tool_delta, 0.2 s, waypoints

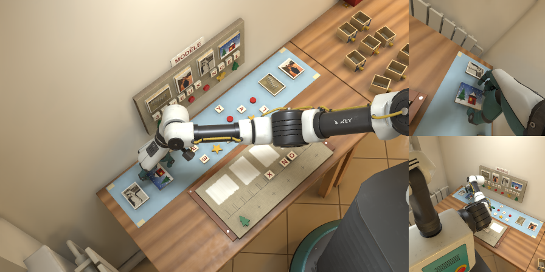R -251 1265 561, 1 100 -1, -86 1 -51, 42, tips 15 8 118, 15 86 119, 6 43 74, -10 40 66, -21 39 59. Base. Camera 1298, -7 88 47, 100 8 0

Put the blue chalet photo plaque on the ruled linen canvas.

R498503505500499499499t500500500i500499500m500500499r500500500l500500500 B500500500
